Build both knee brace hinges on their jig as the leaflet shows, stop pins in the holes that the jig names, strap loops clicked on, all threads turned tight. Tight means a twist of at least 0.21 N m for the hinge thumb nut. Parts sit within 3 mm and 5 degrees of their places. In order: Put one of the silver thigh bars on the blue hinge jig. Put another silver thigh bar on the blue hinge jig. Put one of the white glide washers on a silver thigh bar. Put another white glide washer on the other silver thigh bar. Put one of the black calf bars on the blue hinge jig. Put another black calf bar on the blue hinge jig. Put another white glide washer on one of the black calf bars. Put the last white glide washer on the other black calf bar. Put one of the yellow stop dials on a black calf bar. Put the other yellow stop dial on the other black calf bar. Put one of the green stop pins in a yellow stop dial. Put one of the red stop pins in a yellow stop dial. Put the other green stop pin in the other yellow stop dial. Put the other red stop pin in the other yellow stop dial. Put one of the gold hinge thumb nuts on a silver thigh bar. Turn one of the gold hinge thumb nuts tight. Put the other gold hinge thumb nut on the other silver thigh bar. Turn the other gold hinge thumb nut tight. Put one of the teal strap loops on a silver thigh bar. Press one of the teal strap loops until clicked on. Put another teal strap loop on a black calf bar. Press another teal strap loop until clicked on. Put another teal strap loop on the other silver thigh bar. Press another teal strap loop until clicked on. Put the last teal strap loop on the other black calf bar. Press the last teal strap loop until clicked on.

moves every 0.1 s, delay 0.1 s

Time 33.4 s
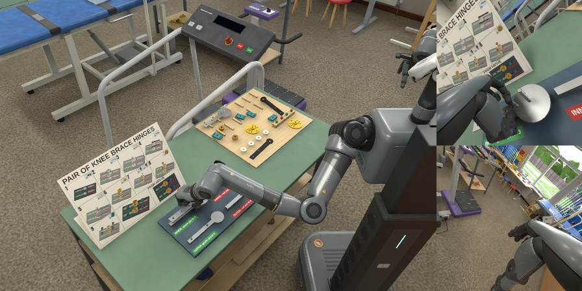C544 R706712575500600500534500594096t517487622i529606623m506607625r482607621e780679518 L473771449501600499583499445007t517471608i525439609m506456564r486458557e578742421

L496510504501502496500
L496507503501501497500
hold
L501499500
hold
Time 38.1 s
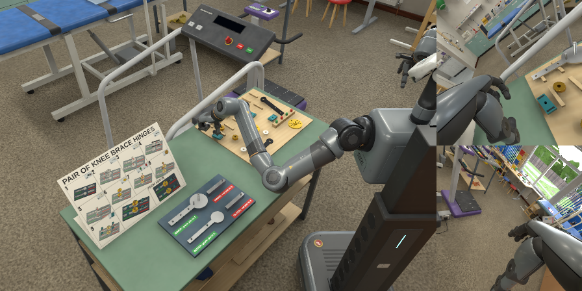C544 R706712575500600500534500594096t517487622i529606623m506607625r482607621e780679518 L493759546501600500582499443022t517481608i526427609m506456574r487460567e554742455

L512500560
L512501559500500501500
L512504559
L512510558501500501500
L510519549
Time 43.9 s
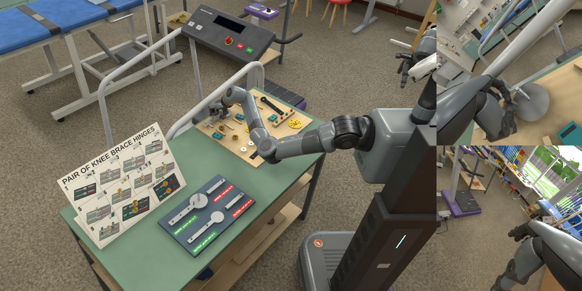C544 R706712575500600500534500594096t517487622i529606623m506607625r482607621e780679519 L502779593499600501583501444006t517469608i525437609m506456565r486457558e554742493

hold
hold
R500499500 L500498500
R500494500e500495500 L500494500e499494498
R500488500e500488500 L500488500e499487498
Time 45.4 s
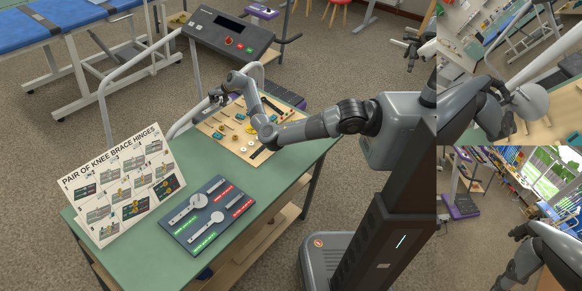C544 R706691575500600500534500594096t517487622i529606623m506607625r482607621e780660519 L502759593499600501583501444006t517469608i525437609m506455564r486457557e553723493

R501482499e501483500 L500481500e500482499
R501483499e501482500 L500482500e501482499
R501482500e500481500 L501481500e501481499
R500481500e500480500 L501480500e500481499
R500481500e500481500 L500481500e500482499
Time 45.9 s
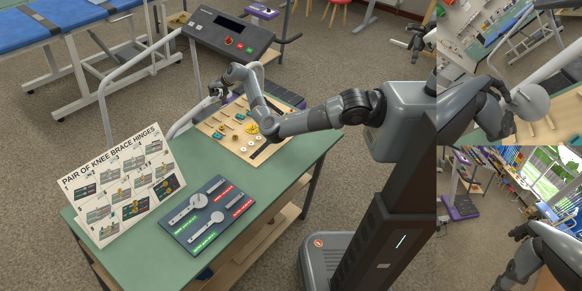C544 R706681575500600500534500594096t517487622i529606623m506607625r482607621e780649518 L502748593499600501583501444006t516469608i525437609m506455564r486457557e553713493

R500482500e500482500 L500482499e500482499
R500482500e500482500 L500481500e500482499
R500483499e500483500 L500482500e501483499
R500483499e500483500 L500483500e501483499
R500485500e501483500 L500485500e501483499
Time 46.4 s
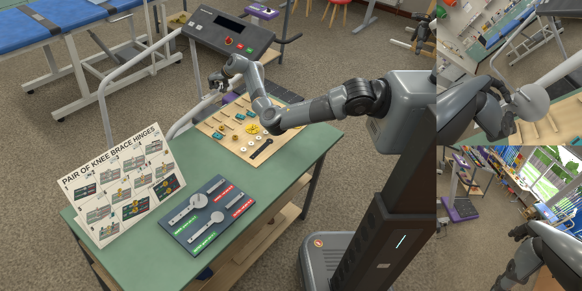C544 R706671575500600500534500594096t517487622i529606623m506607625r482607621e780639519 L502738593499600501583501444006t516469608i525437609m506455564r486457557e553703493

R501490500e501486500 L500489500e501485499
Re501493500 Le501493499
hold
hold
hold
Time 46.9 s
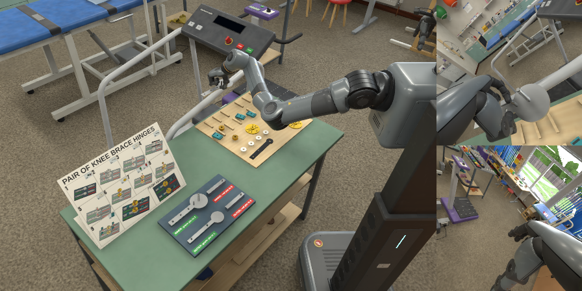C544 R706667575500600500534500594096t517487622i529606623m506607625r482607621e780634518 L502734593499600501583501444006t516469608i525437609m506455564r486457557e554697493

hold
L499500487
L499503473
R500499499 L498506459
L497506450
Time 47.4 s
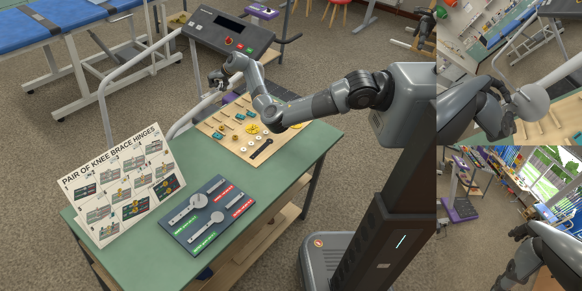C544 R706667575500600500534500594096t517487622i529606623m506607625r482607621e780634518 L502735587499600501583501444006t516469608i525437609m506455564r486457557e553698487

L496508443
L497509440
L497509439
L497509439t505479488e514497447
L496509438e517495448
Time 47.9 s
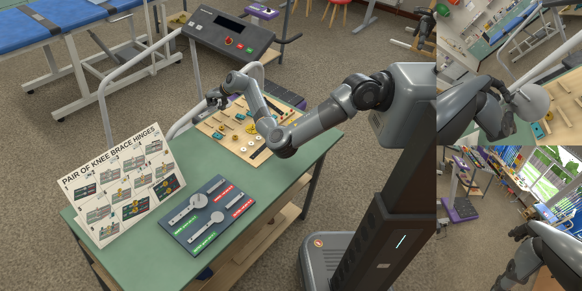C544 R706667575500600500534500594096t517487622i529606623m506607625r482607621e780634518 L500740556499600502583502444006t516469608i525437609m506455564r486457557e556701458

L496509438500499499500e520494452
L496509439
L496509439
L497509439
L497509439
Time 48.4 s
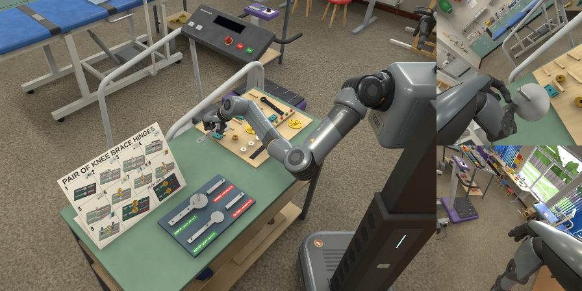C544 R706667575500600500534500594096t517487622i529606623m506607625r482607621e780634518 L497745522499600502583501444006t517469608i525437609m506455564r486457557e567697431

L496509439e531495471
L496508438e538511482
L497509439e540518491
L497510439500499499500e535514494
L496509440e529511497
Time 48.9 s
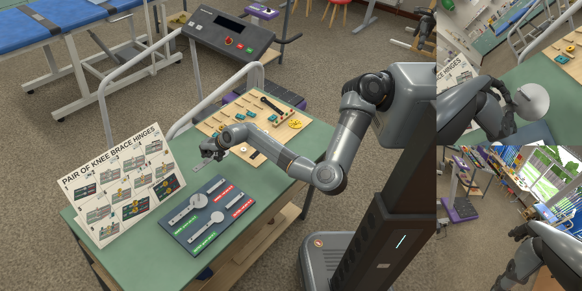C544 R706666575500600500534500594096t517487622i529606623m506607625r482607621e780634518 L495750488499600502583501444006t517469608i525437609m506455564r486457557e586699418

L496509439e524511500
L497510439e518505498
L497511439e511495492
L497513440e505490490
L497517443e502497497
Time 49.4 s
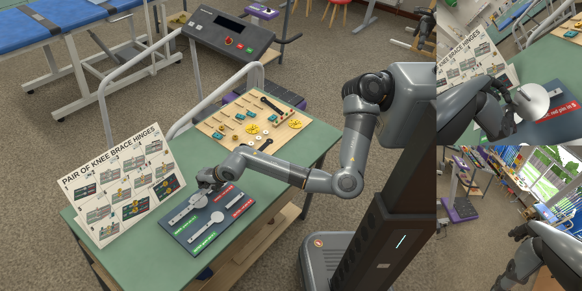C544 R706667575500600500534500594096t517487622i529606623m506607625r482607621e780634518 L492756454500600502583501445006t517469608i525437609m506455564r486457557e597701415

L497525453e499507507
L498531467e495509509
L499529482
L499523493
L500512498
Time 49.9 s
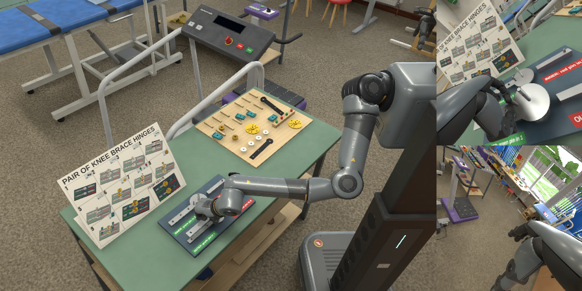C544 R706667575500600500534500594096t517487622i529606623m506607625r482607621e780634518 L491770432500600502583501445006t517469608i525437609m506455564r486457557e596703417

L501503500
hold
hold
L500500501498500498500
L501501501497501496500
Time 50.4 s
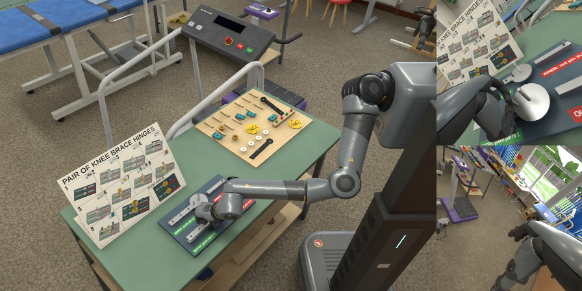C544 R706667575500600500534500594096t517487622i529606623m506607625r482607621e780634518 L491774432500600502583501445006t517469608i525437609m506455564r486457557e596704418

hold
L501500500500500499500
hold
hold
hold
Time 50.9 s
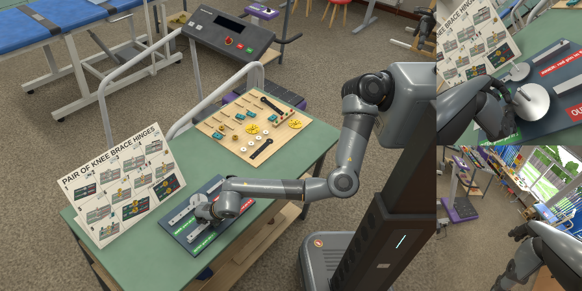C544 R706667575500600500534500594096t517487622i529606623m506607625r482607621e780634518 L491774432504600499583496444006t517469608i525437609m506455564r486457557e594703418

L499501500
hold
L500503500
L500504500501499500500
L500504500
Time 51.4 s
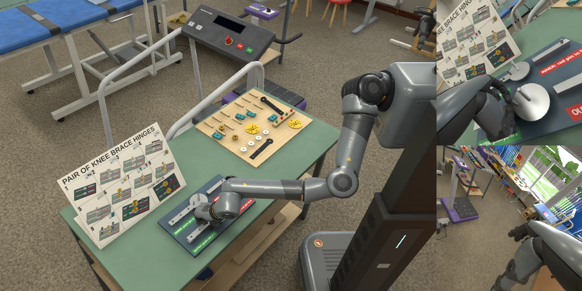C544 R706667575500600500534500594096t517487622i529606623m506607625r482607621e780634518 L491775432504600499583496444006t517469608i525437609m506455564r486457557e594704419

L500503500500501500500
L501504500
L500504500
L500503500
hold
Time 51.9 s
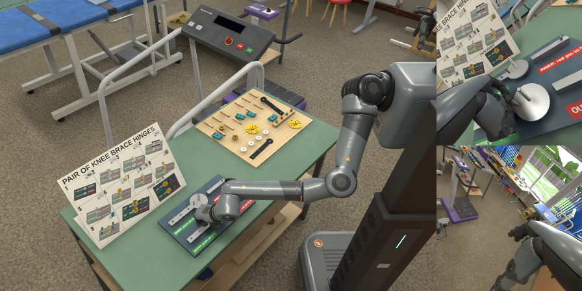C544 R706667575500600500534500594096t517487622i529606623m506607625r482607621e780634518 L491778432504600500583497444006t517469608i525437609m506455564r486457557e593704419

hold
Lt504481489i499518489
Lt502491496i499509496
L500499500t500501500i500500501
L500498500i500499500
Lt500502500i500498500
L500496500t500504500i500497499m500500501
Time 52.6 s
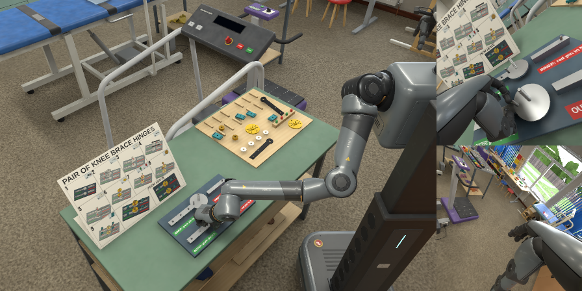C544 R706667575500600500534500594096t517487622i529606623m506607625r482607621e780634518 L491778432504600500583497444007t517469608i525437610m506455564r486457557e593704419

L500488500t500509501i501492500m500501505r500501504
L501478502t500512500i501489500m500502507r500501505
L504469510t500510500i501491500m500501507r500501505
L508465522500502500500t500506499m500500506r500501505
L514473538500505500500r500501505
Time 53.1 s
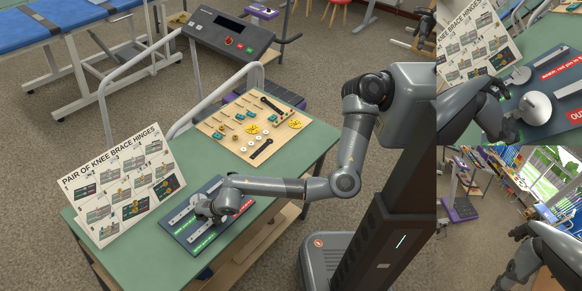C544 R706666575500600500534500594096t517487622i529606623m506607625r482607621e780634518 L492768434504600500583497444024t517481608i526426609m506457571r487459562e596702416

L519484551501507500500
L521493558501508500500m500500501
L521499559501509500500
L521501559501509501500
L521501559501510501500
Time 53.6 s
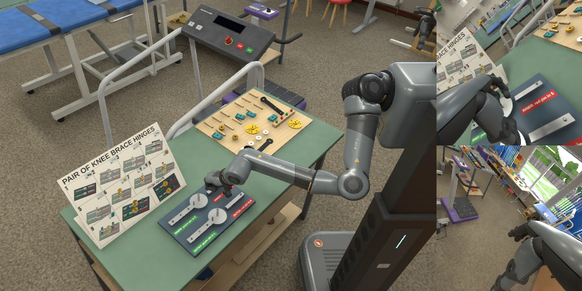C544 R706667575500600500534500594096t517487622i529606623m506607625r482607621e780634518 L502760461503600500575498434027t517484608i527424609m506456574r487460566e602704417

L521500559501511501500
L521500559501511501500e497514515
L521500559500510501500e495514517
L521500559500510501500e486505509
L521500558501510500500e483503509
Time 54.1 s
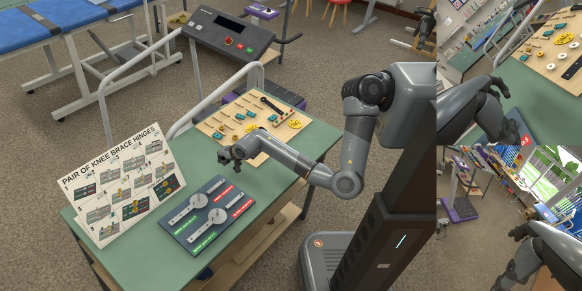C544 R706666575500600500534500594096t517487622i529606623m506607625r482607621e780634518 L514760493501600500561500420027t517484608i527424609m506456575r487460566e602711424

L522502558501509500500e485510517
L521506558501508501500e489515524
L520512555501508501500e491517528
L517522544500506501500
L512530531500504501500
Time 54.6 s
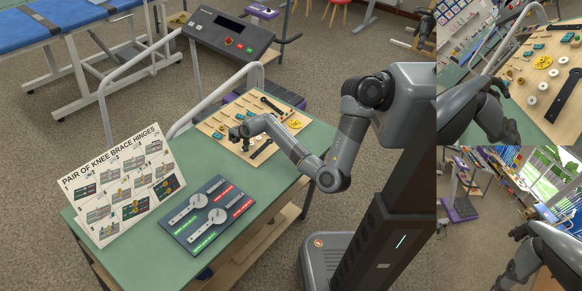C544 R706667575500600500534500594096t517487622i529606623m506607625r482607621e780634518 L526763525499600501546501411027t517484608i527424609m506456575r487460566e594717435

L507530517
L503524506
L501513501
L500504499
hold
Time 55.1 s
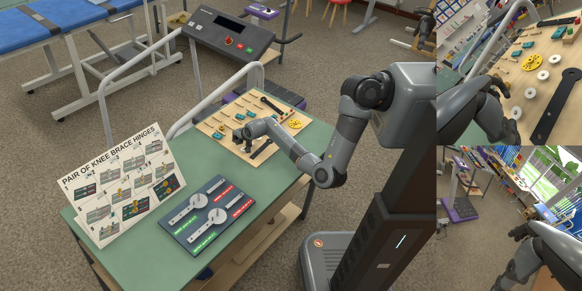C544 R706666575500600500534500594096t517487622i529606623m506607625r482607621e780634518 L530776534499600501543501410027t517484608i527424609m506456575r487460566e595721442

hold
L499507499t500497500i500503500
L499513499501500499500t500495500i499505500
L500513499
L500509500500500500500t500497500i500503500
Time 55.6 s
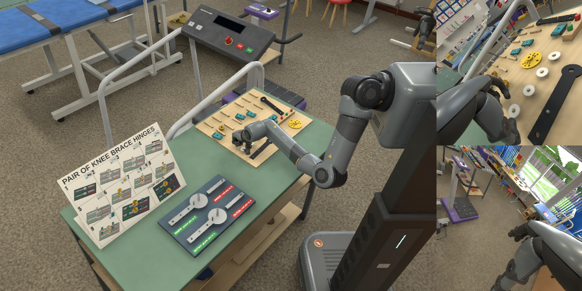C544 R706667575500600500534500594096t517487622i529606623m506607625r482607621e780634518 L529779534499600502543502410023t517481608i526427609m506456575r487460566e595721442

Lt501497499i500504498m500500499r500500499
Lt500501500i500501500m500500501r500500501
Lt500499499i500503499m500500501r500501500
Lt500492498i499509497m500500498r500500498
Lt500498500i500502500m500500499r500499500
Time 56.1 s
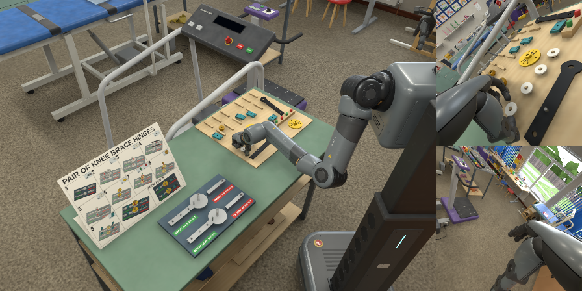C544 R706667575500600500534500594096t517487622i529606623m506607625r482607621e780634518 L529781534499600502543502410018t517478607i526431608m506456575r487460567e595722443

Lt500497501i500503502m500500501r500500501
L501500500t500502501i500499502m500500501
Lt500499500i500503500m500500499r500500499
Lt501495499i500505498m500500497r500500497
Lm500500497
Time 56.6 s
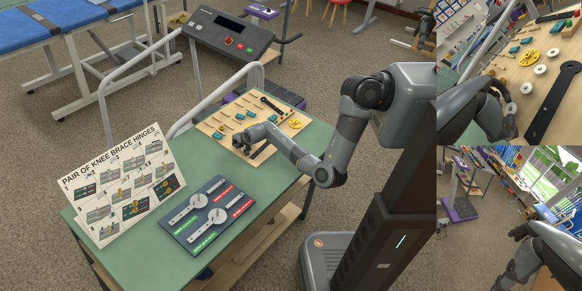C544 R706667575500600500534500594096t517487622i529606623m506607625r482607621e780634518 L530781534499600502543502410012t517474607i526436609m506456574r487460567e595722443

Lt500496499m500500497r500500497
Lm500500497r500500497
Lt500495498i499505498m500500497r500500497
Lm500500497r500500497
hold
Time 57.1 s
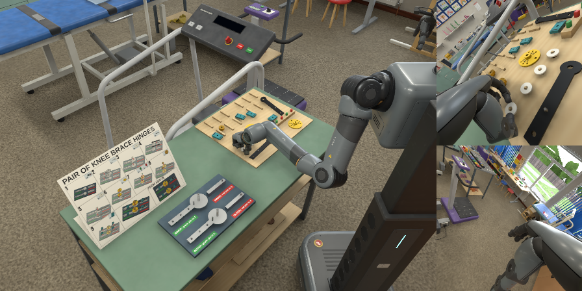C544 R706667575500600500534500594096t517487622i529606623m506607625r482607621e780634518 L530781534499600502543502410010t517473608i525437609m506456569r487460562e595722443

Lm500500497r500499497
hold
L500499499m500500497r500499498
L500490499
L498478499
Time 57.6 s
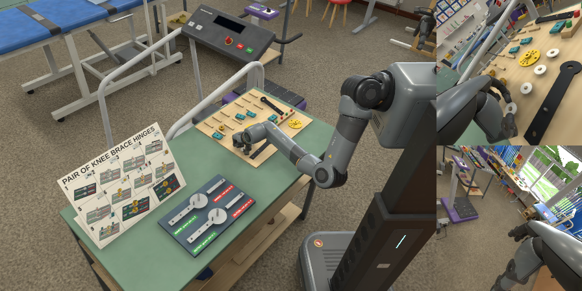C544 R706667575500600500534500594096t517487622i529606623m506607625r482607621e780634518 L530781534499600502543502410010t517473608i525437609m506456565r487459558e595722442

L494466492m500499499r500499499
L488461481
L479468467500501500500
L470478454
L466489448500501499500e491478475
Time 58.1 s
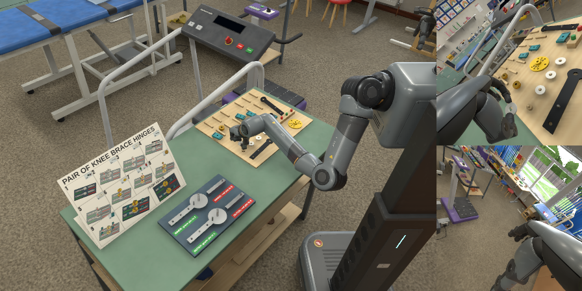C544 R706667575500600500534500594096t517487622i529606623m506607625r482607621e780634518 L524765526499600501543502410010t517472607i525437609m506455563r486457556e591716434

L465497447500502499500e492480480
L466499447500502500500
L466499447
L466500447500501500500
L466500446500502500500
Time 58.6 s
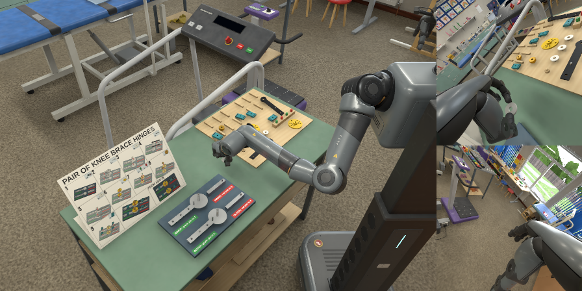C544 R706667575500600500534500594096t517487622i529606623m506607625r482607621e780634518 L505762497499600502540502408010t517472607i525437609m506455563r486457556e586705423

L466500446
L467500448500501500500
L469501452499501500500
R500500500 L474502459499501500500
L481504470
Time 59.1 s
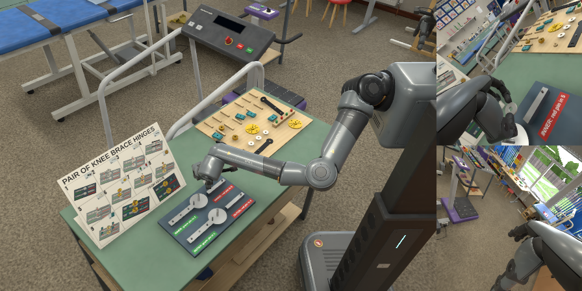C544 R706666575500600500534500594096t517487622i529606623m506607625r482607621e780634518 L486762468499600502538502407010t517472607i525437609m506455563r486457556e577697422

L488506480
L494504490
L498501498500500501500
hold
L501500500
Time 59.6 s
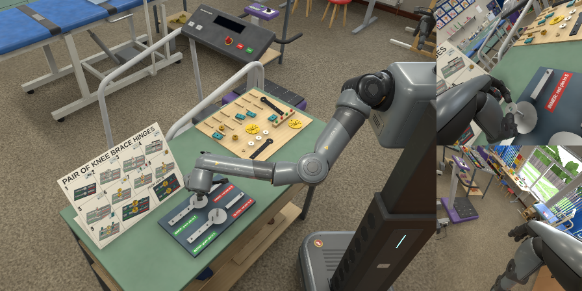C544 R706666575500600500534500594096t517487622i529606623m506607625r482607621e780633518 L480764459499600502537502407010t517472607i525437609m506455563r486457556e572696425

hold
L500502500t502496498
L500503501
L500504502
L500505501
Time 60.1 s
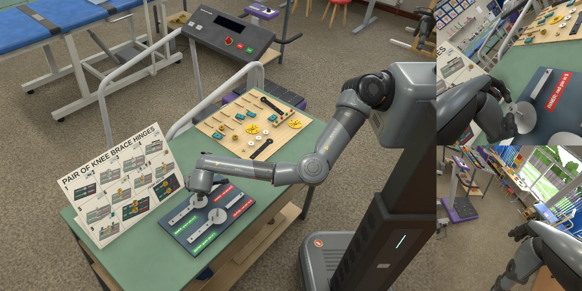C544 R706666575500600500534500594096t517487622i529606623m506607625r482607621e780633518 L480765459499600502537502407010t517472608i525437609m506455563r486457556e572696425

L500506500
L500506499
L500505500
L500505500
L500506500
